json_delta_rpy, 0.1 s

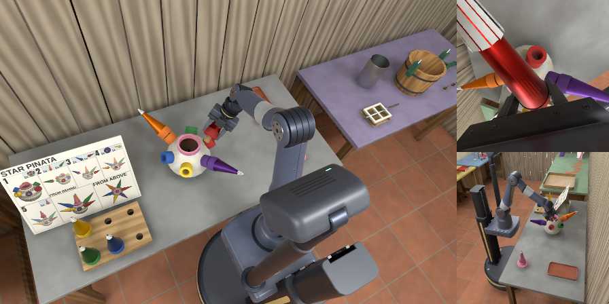R 500 62 231, 4 44 -90, -75 -58 -31, 55. Base. Camera -103 433 1275, 41 -32 -86, -45 -89 12

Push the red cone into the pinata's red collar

{"arm": {"position": {"x": 4.7, "y": -25.6, "z": -9.3}, "rotation": {"roll": -2.5, "pitch": 3.4, "yaw": -8.0}, "grip": 0.37}}
